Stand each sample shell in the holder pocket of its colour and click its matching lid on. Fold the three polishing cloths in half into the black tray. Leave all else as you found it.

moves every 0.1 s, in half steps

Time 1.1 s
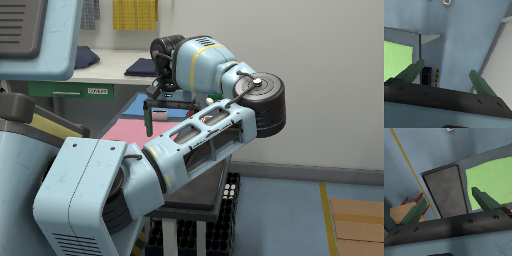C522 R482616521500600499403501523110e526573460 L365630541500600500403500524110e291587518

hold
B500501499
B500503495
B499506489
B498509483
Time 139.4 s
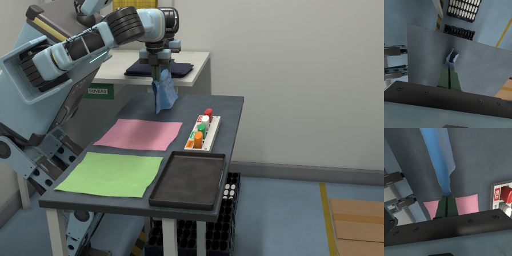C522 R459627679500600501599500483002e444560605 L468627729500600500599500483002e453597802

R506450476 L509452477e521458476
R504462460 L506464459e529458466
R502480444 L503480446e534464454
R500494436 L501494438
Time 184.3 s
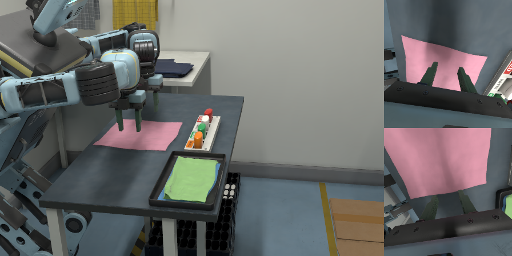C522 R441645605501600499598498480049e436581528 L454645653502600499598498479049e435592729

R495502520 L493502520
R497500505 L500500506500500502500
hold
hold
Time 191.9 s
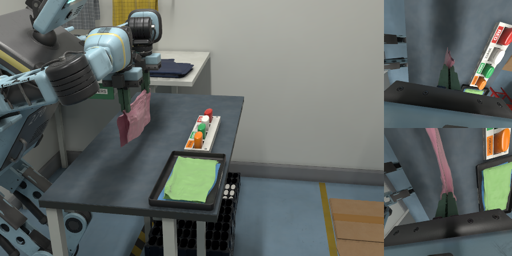C522 R443621581503600500598497480002e426572506 L454620629503600500598497481002e451578706

R500498449 L500502451e518486456
R501498448498500499500 L500500451
R501500446497500497500 L500500451500498498500
R499500447 L500502451
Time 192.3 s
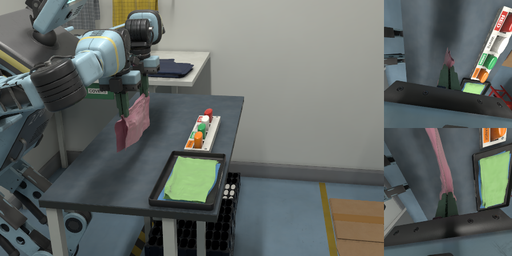C522 R443621570505600499598495480002e420573497 L454620618504600499598495481002e455576696

R500498449500498498500 L498502451
R500500449 L499502453500500498500
R500500449498500499500 L500502452
R500500449 L500502451501500498500e507486453
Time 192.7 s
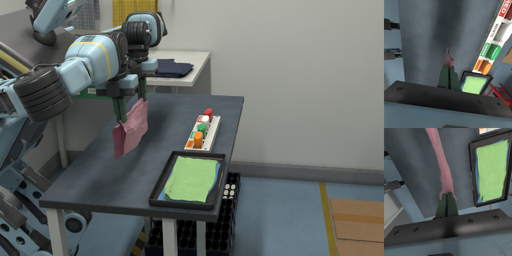C522 R443620559506600499598494481002e414575488 L454620608505600499598494481002e457575685

R499500447498500499500 L500500451501498498500e506488449
R499500447 L500500451499498496500e504492451
R501498448500500498500 L500500452
R501498448500500498500 L500500452
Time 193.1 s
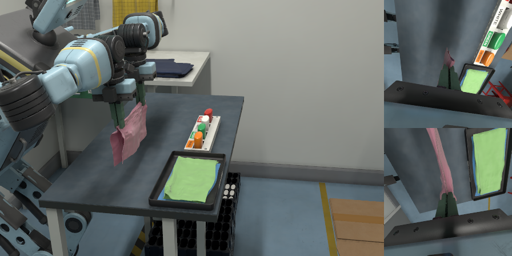C522 R443620548507600499598493481002e406578480 L453620597507600498598493482002e458573675

R499498447497500497500 L500500451500500498500
R499500447e460504471 L500502451
R499500447498500499500 L500502452501498496500
R501498448 L500500452
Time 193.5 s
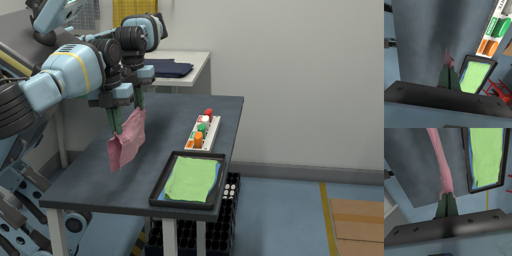C522 R443620538509600499598491482002e398579474 L453620586508600498598491482002e458573664

R505498447498500499500 L505500453
R514498449497500497500 L514502455500500498500
R529500460499500494500 L528502464499500494500e494496468
R542500471498500490500 L541502475500500490500e495494479
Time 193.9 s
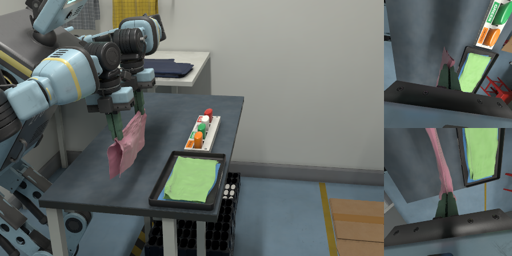C522 R446620528511599498598489482002e392582471 L456620576510599498598489483002e457572655

R549500482497500488500 L550502487499500488500e497496488
R549500488496500491500 L552502493500500490500e499498494
R533500492497500495500 L534500498
L515502500
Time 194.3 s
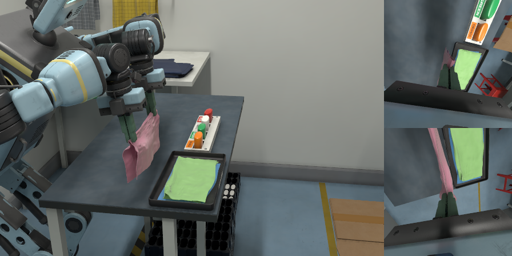C522 R455620525517599497597483483002e394582472 L464620574516599497597483483002e457572653

L503502503500500498500
hold
hold
R526500496499502494500 L525502500501498496500
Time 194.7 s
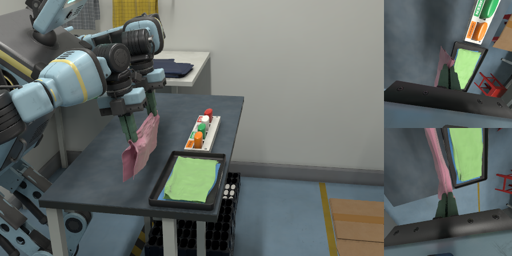C522 R455620525517598497597483483002e394582472 L465620574517598496597483483002e457572653

R548502492498502490500 L547502497501498489500
R555502490498502490500 L556502494501500489500
R555500488498500490500 L556502494500500490500
R553498489497500488500e517494512 L556502494500500490500
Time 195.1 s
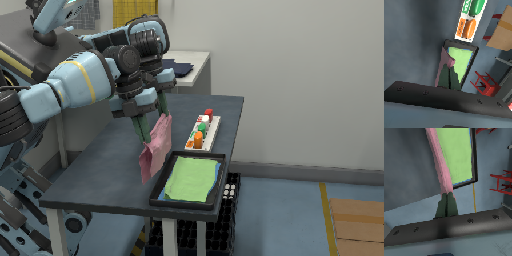C522 R465620523523597496596476483002e398583473 L475620572523597496596476483002e457573652

R553500489497502488500 L556502494499500488500
R555498488497500488500 L556502494499500488500
R555500488496500491500 L556502494500500490500
R555500488496502491500 L556500494500500490500e496498493
